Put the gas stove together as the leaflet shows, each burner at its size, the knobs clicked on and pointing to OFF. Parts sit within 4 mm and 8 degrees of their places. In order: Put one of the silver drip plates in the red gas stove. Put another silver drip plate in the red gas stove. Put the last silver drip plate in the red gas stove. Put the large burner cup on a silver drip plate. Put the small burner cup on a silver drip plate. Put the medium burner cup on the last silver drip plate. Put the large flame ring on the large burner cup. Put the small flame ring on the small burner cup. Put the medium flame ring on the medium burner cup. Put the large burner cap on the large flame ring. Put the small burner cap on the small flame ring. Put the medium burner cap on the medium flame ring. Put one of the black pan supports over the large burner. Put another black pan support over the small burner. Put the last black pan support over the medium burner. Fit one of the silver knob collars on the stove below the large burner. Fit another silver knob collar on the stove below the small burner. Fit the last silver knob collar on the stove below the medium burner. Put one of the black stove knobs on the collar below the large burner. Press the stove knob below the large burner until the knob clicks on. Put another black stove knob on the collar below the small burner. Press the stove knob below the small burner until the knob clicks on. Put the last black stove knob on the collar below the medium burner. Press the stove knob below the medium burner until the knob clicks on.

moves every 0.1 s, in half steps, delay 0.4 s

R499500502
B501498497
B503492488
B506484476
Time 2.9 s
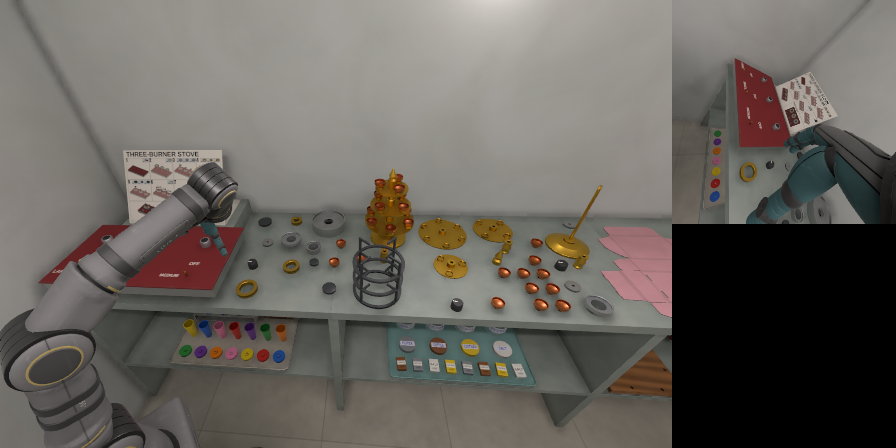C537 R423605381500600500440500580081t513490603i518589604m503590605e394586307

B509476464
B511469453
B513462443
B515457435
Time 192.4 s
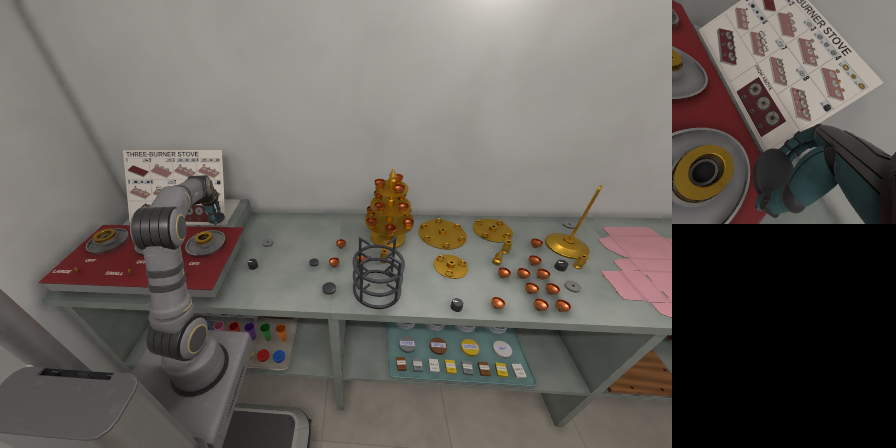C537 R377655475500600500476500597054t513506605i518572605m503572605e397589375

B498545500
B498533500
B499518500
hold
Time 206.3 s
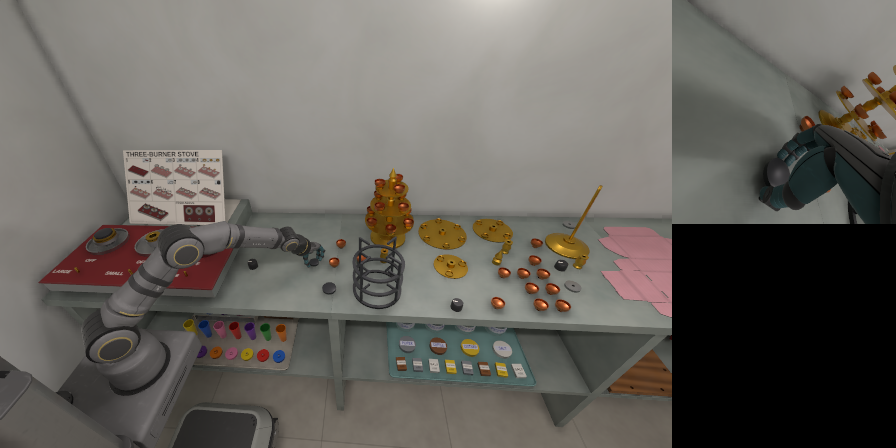C537 R468695453500600500568499574036t513514605i518563605m503563605e397614387

Rt500506499i500498499m500499499
Rt500512498i500495499m500497499
R500498500t501516496i500492498m500495498
R500488500t501514497
R500474500t501514497i499491498m500493498
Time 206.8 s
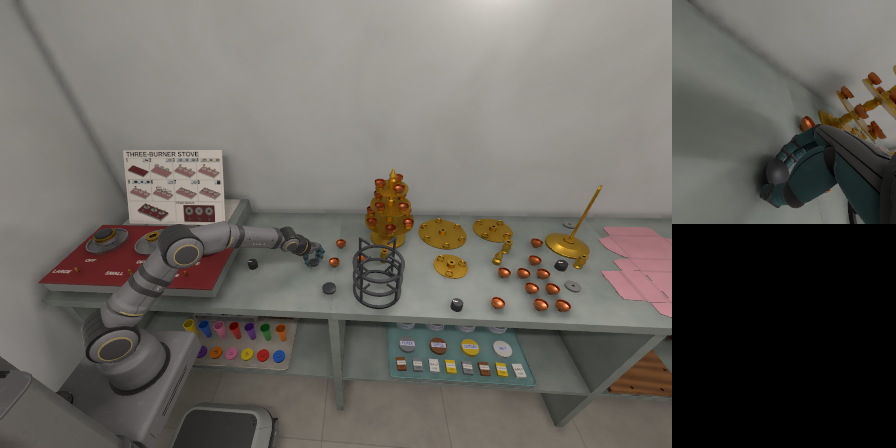C537 R468695453500600500568499574032t513515605i518559606m503559606e397614387

R496450502500498500500
R490428503
R478412503500496500500
R468410503500494500500
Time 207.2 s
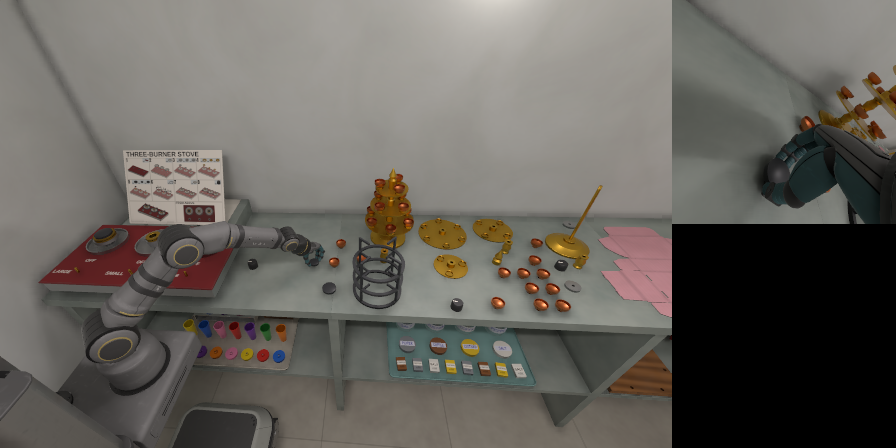C537 R468695453500600500568500574029t513518604i518559605m503560605e397613387

R454414505500490500500
R441422508499488502500
R424432510499484502500
R411440510500482500500
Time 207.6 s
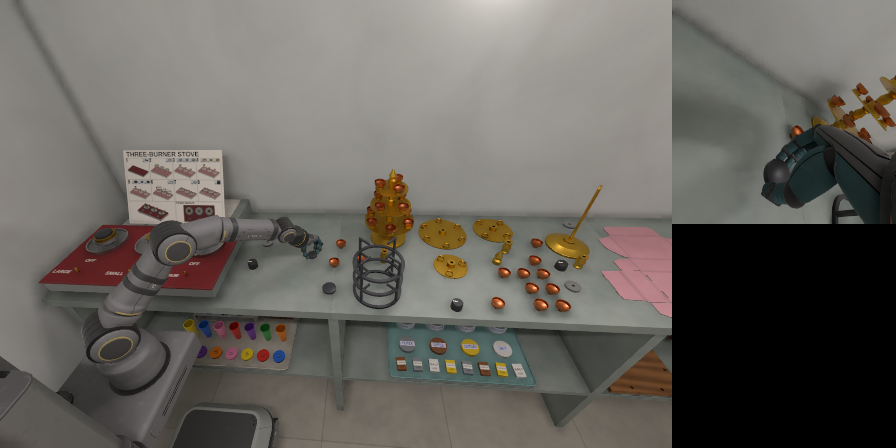C537 R466684453500600500567499574029t513517604i517559605m503560605e394609386

R397450512500478500500
R389456513500478500500
R383466514499476502500
R379474513499476502500
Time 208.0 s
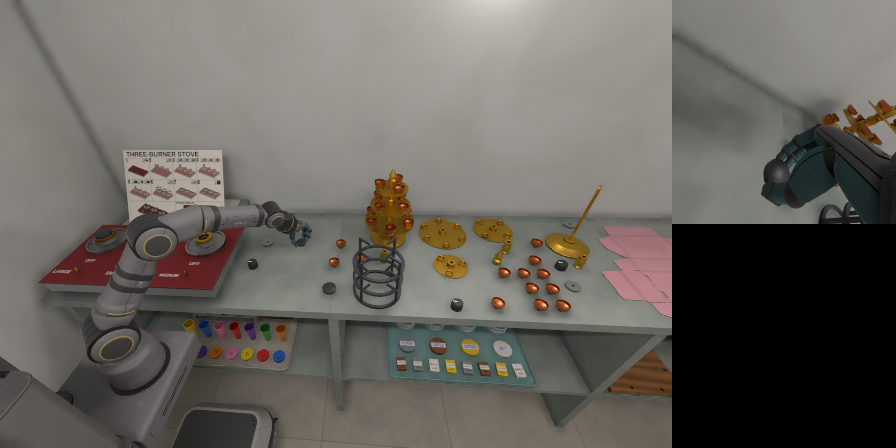C537 R456669454500600500561500579029t513517604i517559605m503559605e386600382

R377482516499476502500
R375488515500476500500
R375492515500476500500
R376494513499476502500
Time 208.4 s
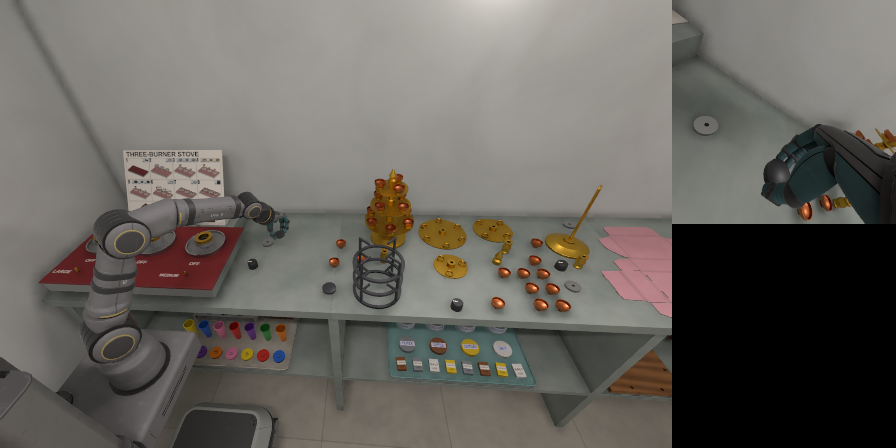C537 R437661456500600501550499586029t513517604i517559605m503559605e376593376

R375496515499476502500
R375496515499476502500
R375496515500478500500
R376494513500478500500
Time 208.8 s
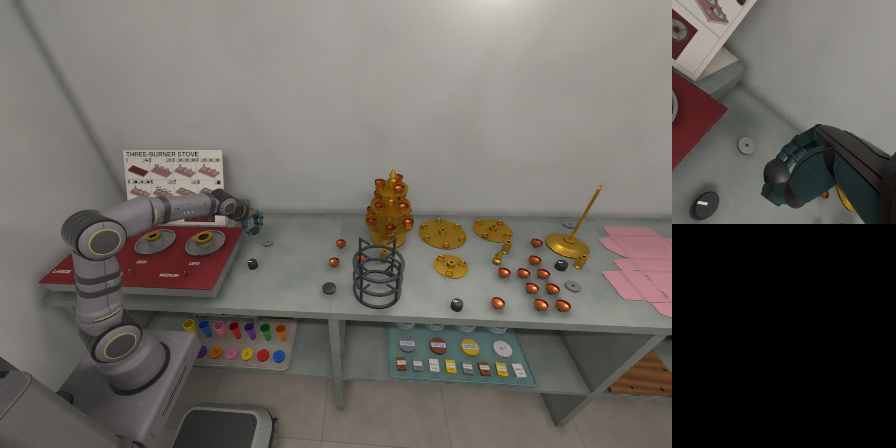C537 R415659459501600501537499593029t513517604i517559605m503559605e368589370

R376494513500476500500
R375494515499476502500
R375496515499476502500
R377496516499476502500
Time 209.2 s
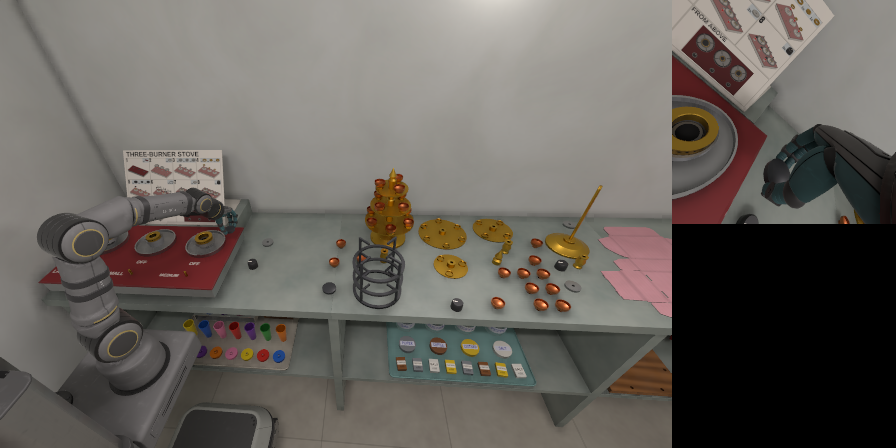C537 R392658461500600500523500597029t513517604i517559605m503559605e362587366

R375496515500476500500
R375496515502476501500
R376500513502478501500
R378502514499480502500
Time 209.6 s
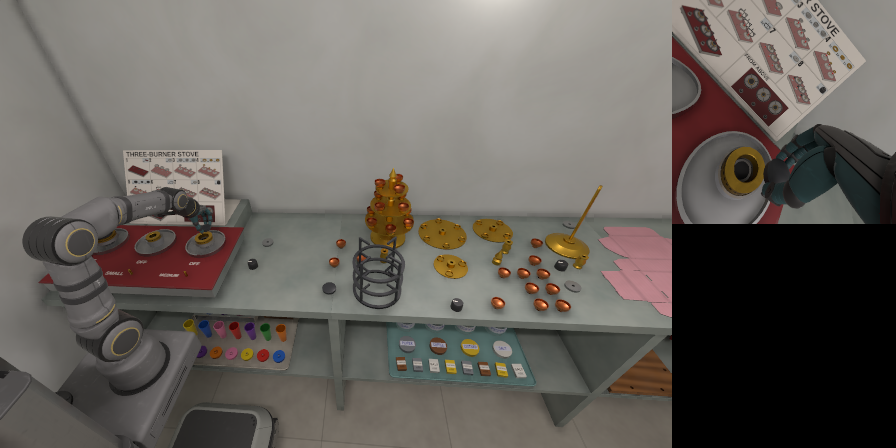C537 R369657463500600500508500600029t513517604i517559605m503559605e358586364

R378506514499482502500
R379508516499486502500
R392514513502490501500
R409520510502494501500
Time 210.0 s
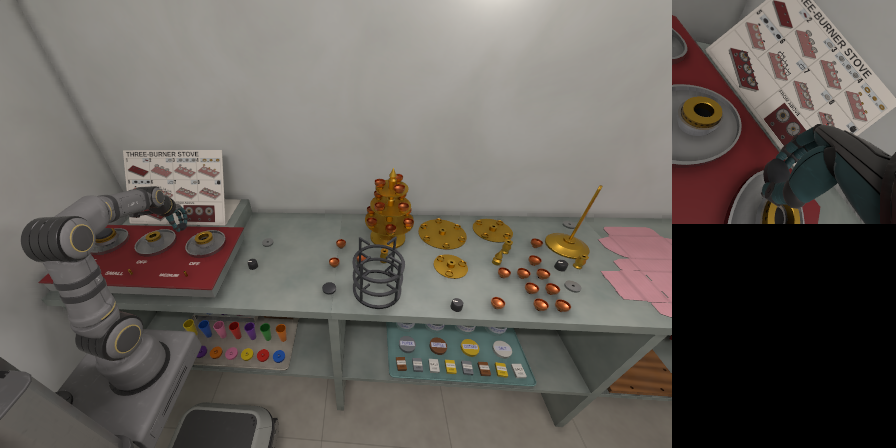C537 R347657466500600501494500600029t513517604i517559605m503559605e356586365

R440526506
R464528505
R485520503
R496512502
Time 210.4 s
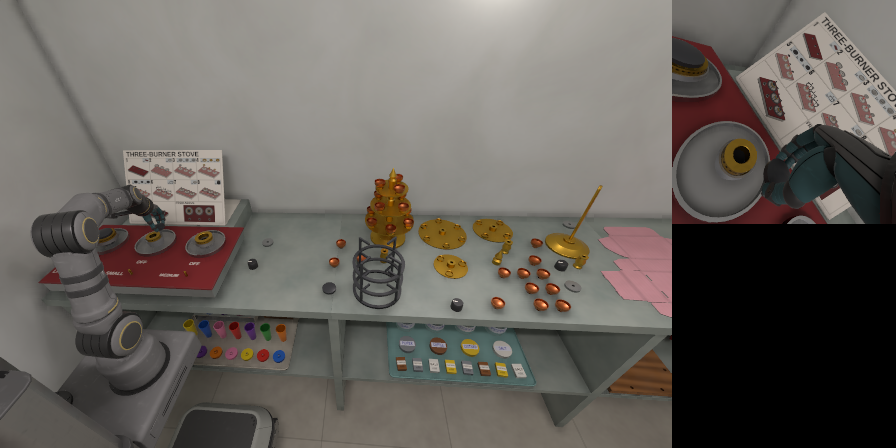C537 R325658468500600500484500599029t513517604i517559605m503559605e354588372

hold
R503502500t499514497i500491498
hold
hold
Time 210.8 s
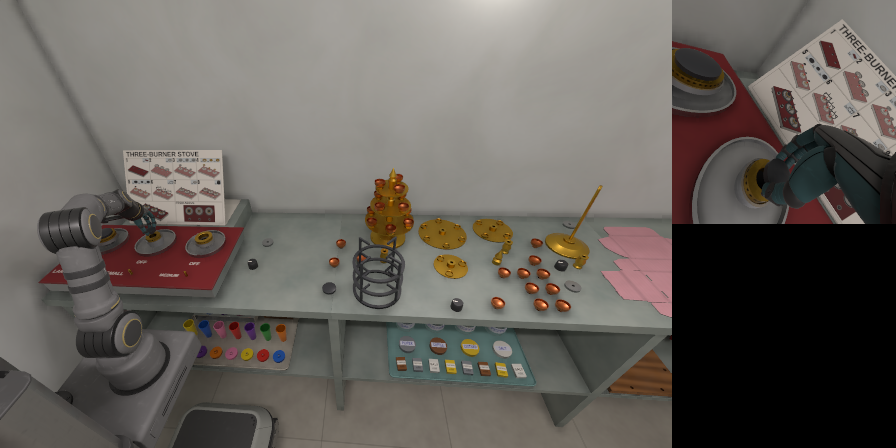C537 R316663469500600500483500599029t513517604i517559605m503559605e352589376

hold
hold
hold
R504498501
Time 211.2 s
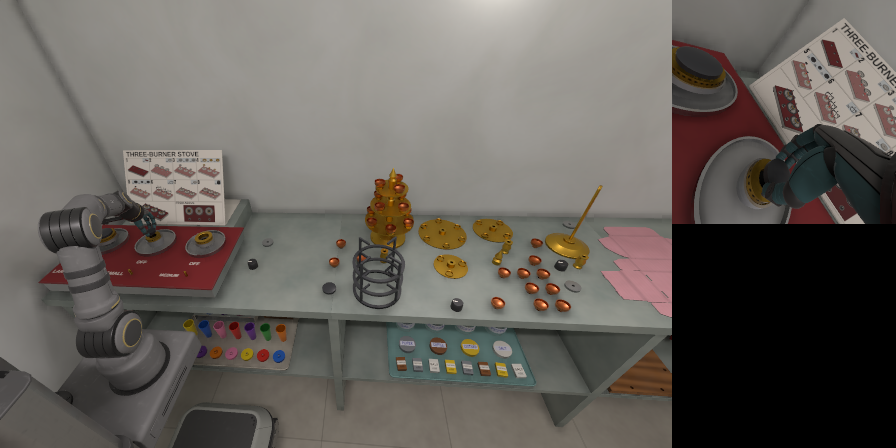C537 R316664469500600500483500599029t512517604i517559605m503560605e352590376

hold
hold
Rt502514497
hold
hold
